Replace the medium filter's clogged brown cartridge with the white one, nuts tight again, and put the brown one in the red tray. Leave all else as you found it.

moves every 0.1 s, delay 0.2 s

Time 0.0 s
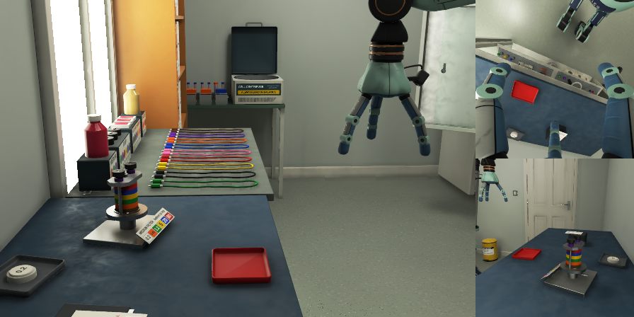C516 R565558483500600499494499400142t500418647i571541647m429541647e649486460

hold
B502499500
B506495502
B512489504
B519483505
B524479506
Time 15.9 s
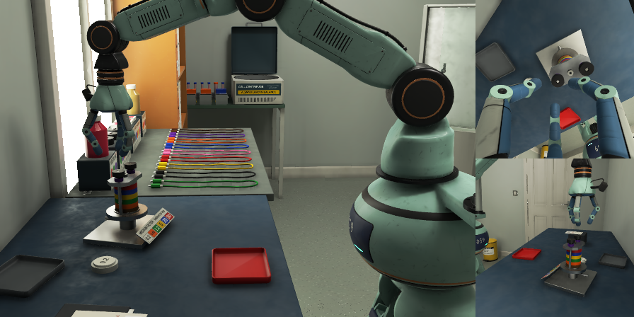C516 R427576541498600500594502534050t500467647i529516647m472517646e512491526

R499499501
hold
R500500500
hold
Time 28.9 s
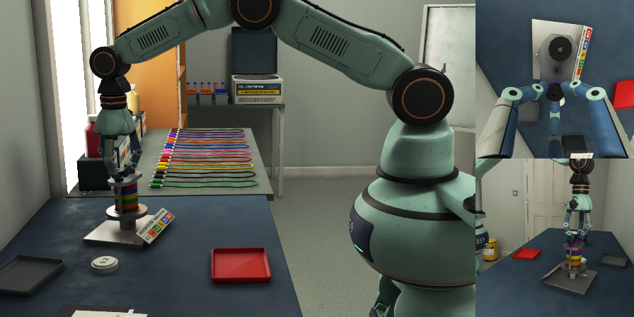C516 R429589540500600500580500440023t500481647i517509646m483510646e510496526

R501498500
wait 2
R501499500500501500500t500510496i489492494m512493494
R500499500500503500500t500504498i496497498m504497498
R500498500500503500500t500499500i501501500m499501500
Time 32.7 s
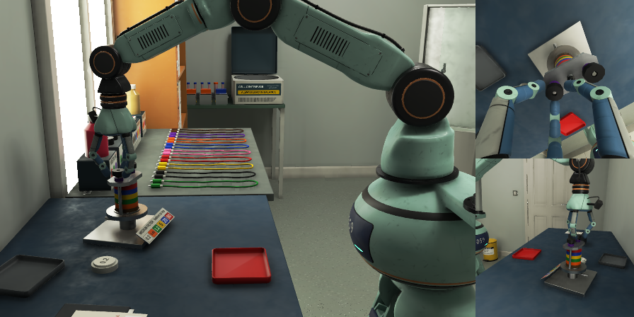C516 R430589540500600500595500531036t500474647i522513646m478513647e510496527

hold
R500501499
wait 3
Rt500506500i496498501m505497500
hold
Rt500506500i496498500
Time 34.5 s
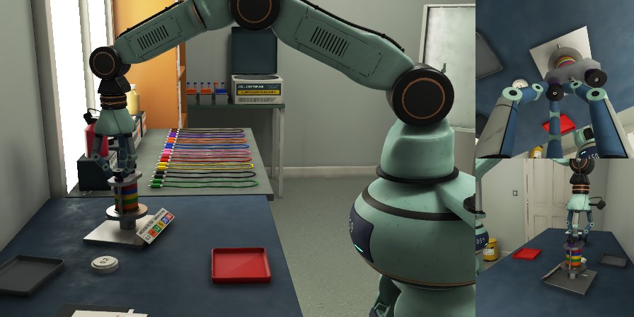C516 R430589540500600500585500553024t500480647i517512647m484509647e510496526

R499500500500444499500t500514494i485488492m516492491
R499500501500444499500i484488491m516491491
R499499501500444500500t500514494
R499500500499443500500
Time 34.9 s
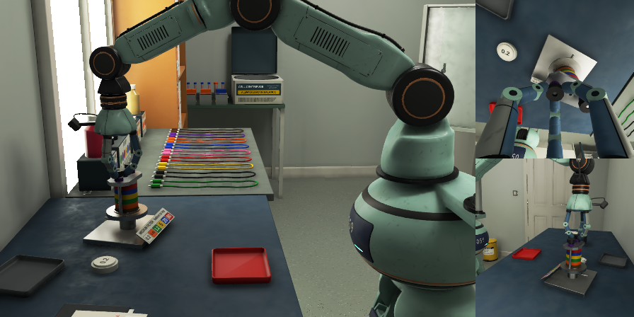C516 R430589540500600501527499596023t500480647i517511647m484509647e510496526

R499500500499444499500
R499499500500444499500
R499499500500444500500
R499500500500444500500
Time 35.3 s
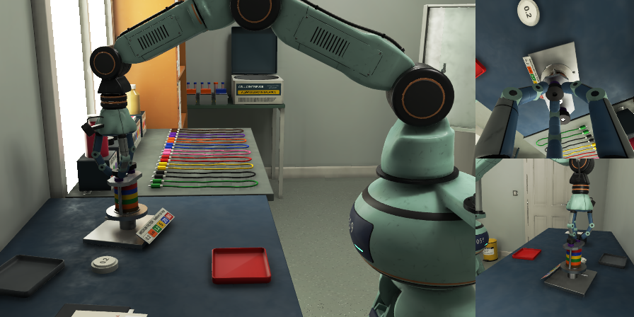C516 R429589541500600500446500584023t500480647i517511647m484509647e510496527

R499500500500444499500
R499499499500444499500
R499500499500443499500
R499500499500445500500i485488491
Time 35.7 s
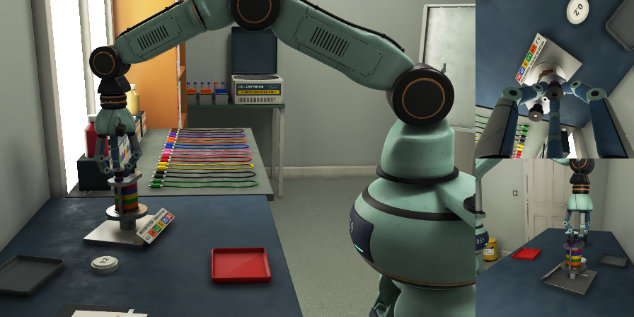C516 R429589541500600500401500516023t500480647i517511647m484509647e510496527

R500499499500444500500
R500499499500443499500
R500500499500444499500
R500500499500445499500
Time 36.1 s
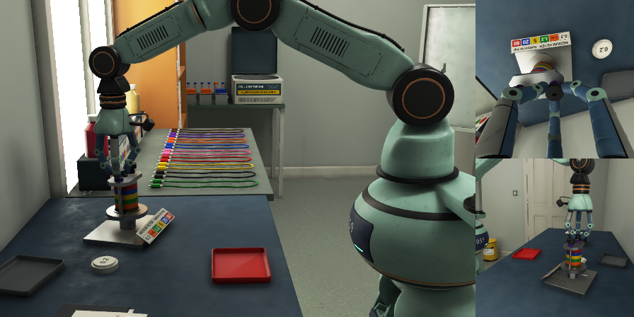C516 R429589540500600501430500428023t500480647i517510647m484509646e510496526

R500499500500443499500
R500499500499443500500
R500499500499444500500
R500499500500450500500
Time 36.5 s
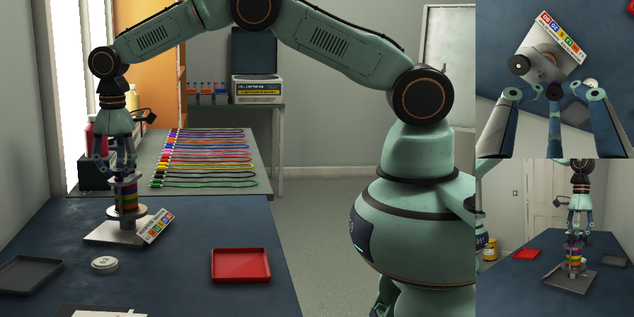C516 R429589540501600501508501400023t500480647i517510647m485509646e510496526

R500500500500459500500
R500500500500475500500
R500499500500488500500t500515493i485487491m515490491
Rt500511495i490490494m510493494
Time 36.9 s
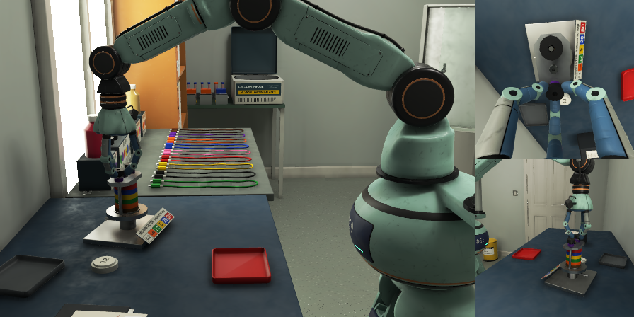C516 R429589540500600500573500431023t500480647i518510647m485509646e510496526

hold
hold
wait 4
R500499500500501500500t500506498i494495498m505496498
R500499500500503500500t500499500i499500500m501500500
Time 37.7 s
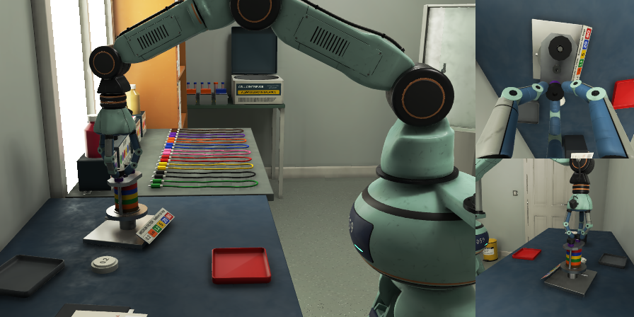C516 R429589540500600500580500439023t500480647i518510647m484510646e510496526

R500499500500503500500t500498500i502501500m498501500
R500499500500504500500t500496500i503502500m496502500
R500500500500513500500t500495499i505503499m494503499
R500500500500524500500
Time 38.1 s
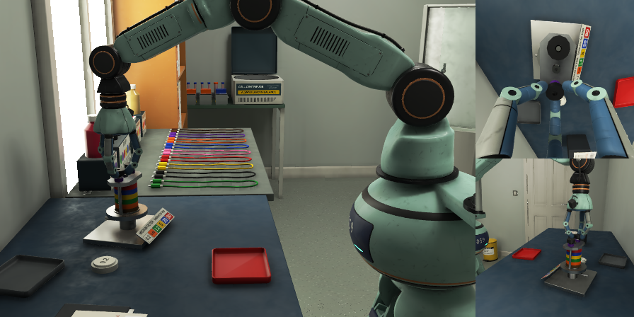C516 R429589540500600500577500437027t500478647i520511647m483511647e510496526

R500500500500538500500i502501500
R500500501500550500500m498500500
R500501501500554500500i499499500
R500500500501556500500
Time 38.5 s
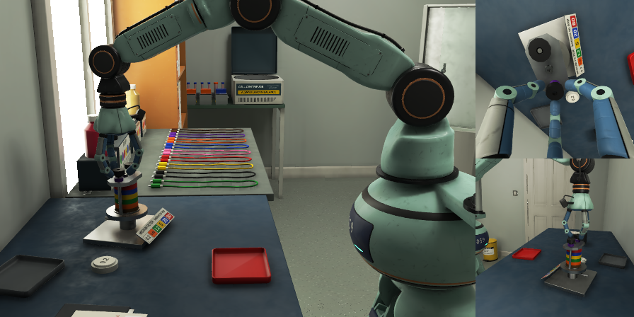C516 R429589540500600500542500409037t500474646i524514647m478513646e510496526

R500500500501556501500
R500500500500556501500
R501500500500556501500
R500500501500555500500
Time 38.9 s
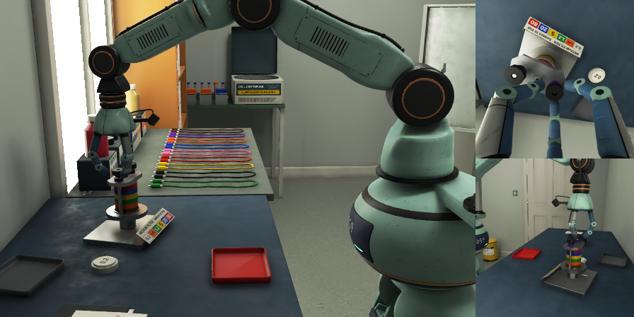C516 R429589540500600501470501405037t500474646i523513647m477513646e510496526

R500500500500555500500
R500500500500555501500
R500500500500556501500
R500500500500555501500
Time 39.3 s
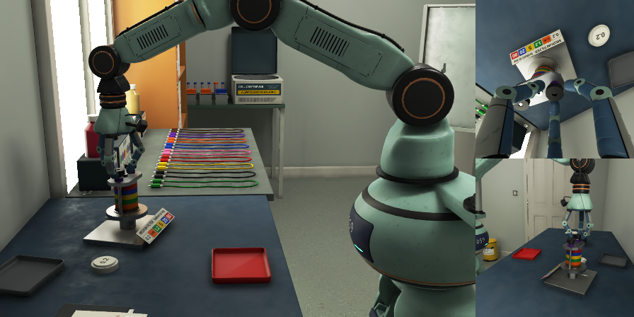C516 R429589540500600501405501470037t500474646i523513647m477513646e510496526

R500500500500556501500
R500500500500556500500
R500500500500557500500
R500500500500556501500
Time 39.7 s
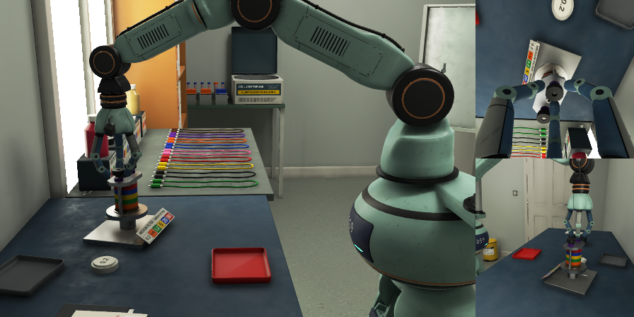C516 R429589540500600500413500550037t500474646i523513647m477513646e510495526

R500500500500556501500
R500500500500556500500
R500500500501556500500
R500500500501556501500
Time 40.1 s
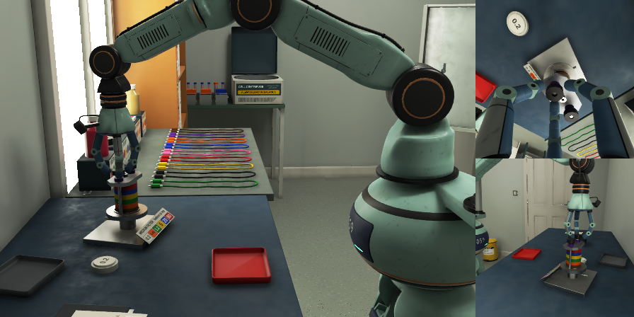C516 R429589540500600500481500598037t500474646i523513647m477513646e510496527

R500500500500555501500
R500500500500555501500
R500500500500557501500
R500500500500552500500
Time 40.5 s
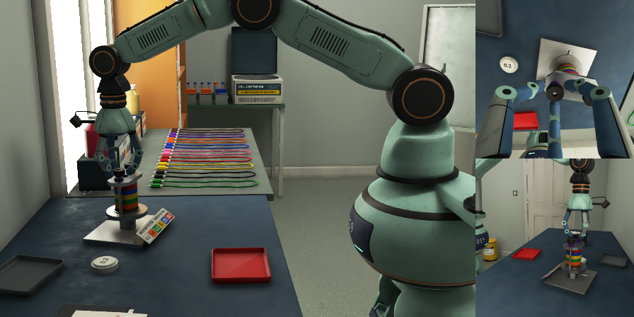C516 R429589540500600500561500579037t500474646i523513647m477513646e510496527

R500500500500532500500
R500500500
hold
hold
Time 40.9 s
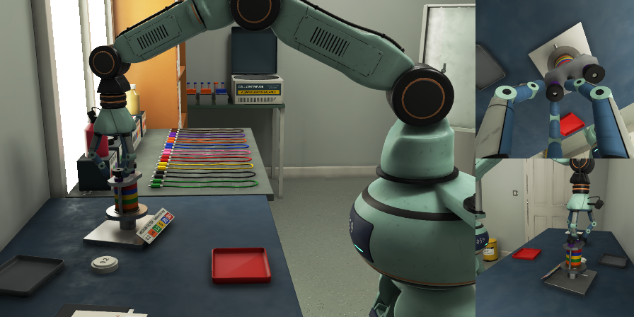C516 R429589540500600500595500532037t500474646i523513647m477513646e510496527

Rt500504501i495498500m503498501
hold
Rt500505500i495497500m504498500
Rt500506500i495497500m505497500
Rt500506500i499499500m505497500
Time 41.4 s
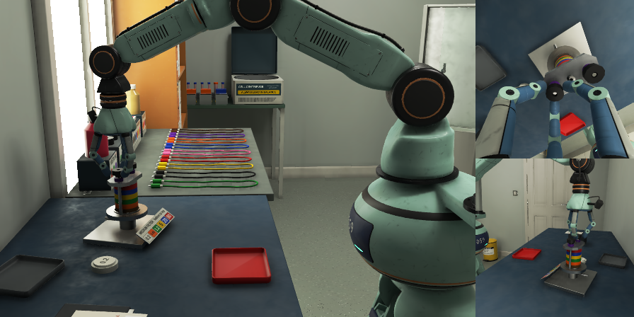C516 R429589540500600500595500531032t500476647i520512647m479512647e510496527

Rt500501500m505498500
Rt500505497i493496496m506497496
Rt500509495i487492494m511494494
R500500500500496500500t500510495i486492493m511493493
R500499500500477500500
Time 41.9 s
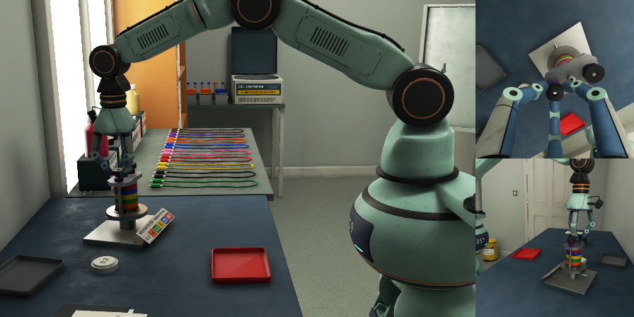C516 R429589540500600500595500531026t500479647i519511647m483510647e510496527

R500499499500456500500i488493494
R500499499500447499500m512494494
R500499499500444499500t500510495i487492493m514493493
R500499499500443500500t500512495i485491492m515492492
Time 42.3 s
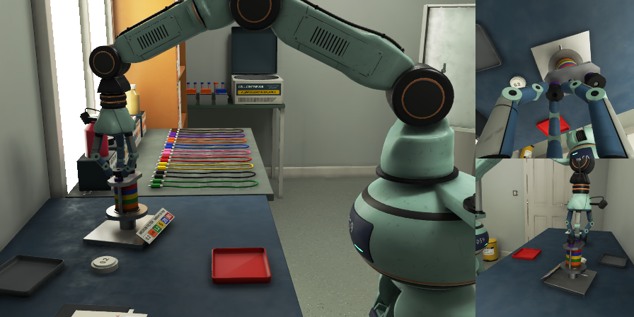C516 R429589540500600500579500561024t500480646i517510646m482509646e510496527

R500499499500444500500t500513494i484490491m517491491
R500499499500444499500
R500499499499443499500
R501499500499444499500
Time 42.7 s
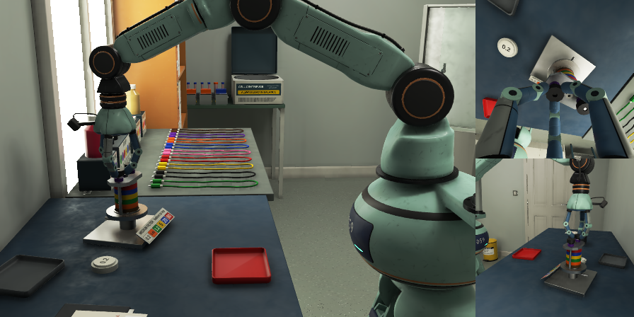C516 R429589540500600501507499600023t500481646i517510646m482510646e510495526

R501499500500444499500
R501499500500443499500
R501499500500444499500
R501499500500445500500
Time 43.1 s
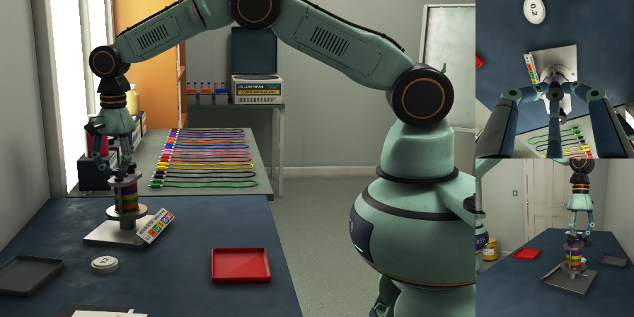C516 R429589540500600501429500571023t500481646i516510646m482510646e510496526

R500499500499444500500
R500499500500444499500
R500499500500444499500
R500499500500444499500
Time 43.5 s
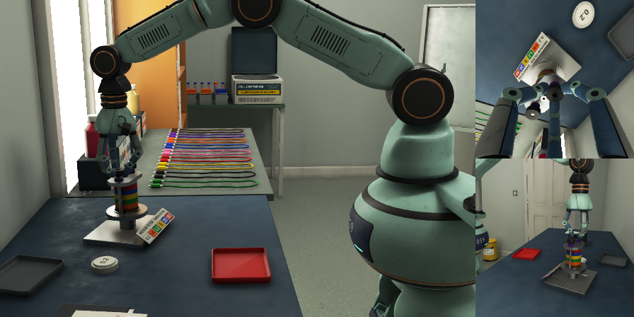C516 R430589540500600500400500494023t500481646i516510646m482510646e510495526

R500499500500445499500
R500499500500443499500
R500499500500445500500
R500499500500445500500
